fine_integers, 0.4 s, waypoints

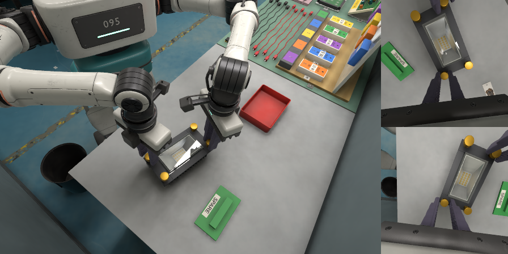R 507 -72 73, 1 0 -100, 94 35 1, 30. L 555 101 73, 0 0 -100, -99 14 0, 21. Base. Camera 763 -142 613, -43 34 -84, 53 85 7
50703,-7191,7349,17915,25765,61,3018,55479,10085,7339,20625,-23659,13,2114,0,0,0

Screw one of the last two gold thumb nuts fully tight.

50703,-7184,7363,4009,31141,3,3018,55481,10081,7339,7320,-30521,-10,7,5,-2,0
